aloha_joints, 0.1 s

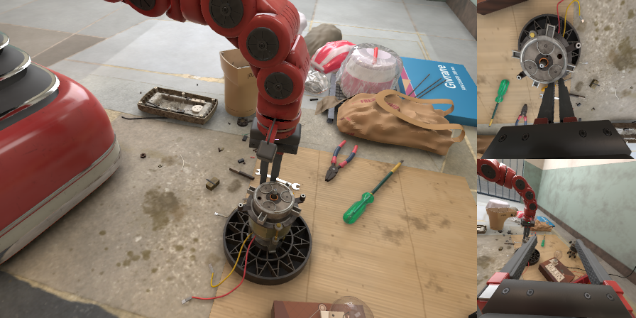R joints 42 24 -5 -2 77 -33 48, 677 -183 388, 32 94 -7, 93 -30 21, 80. L joints -22 19 18 4 18 -27 -83, 641 229 144, -1 0 -100, -94 -33 1, 7. Torso joints 126. Camera 772 -127 572, -35 62 -70, 86 51 2
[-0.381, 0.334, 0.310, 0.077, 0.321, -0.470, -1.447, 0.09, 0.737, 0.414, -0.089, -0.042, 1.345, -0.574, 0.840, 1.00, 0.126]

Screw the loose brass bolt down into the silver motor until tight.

[-0.346, 0.322, 0.292, 0.099, 0.325, -0.483, -1.531, 0.27, 0.739, 0.414, -0.089, -0.042, 1.345, -0.574, 0.839, 1.00, 0.126]
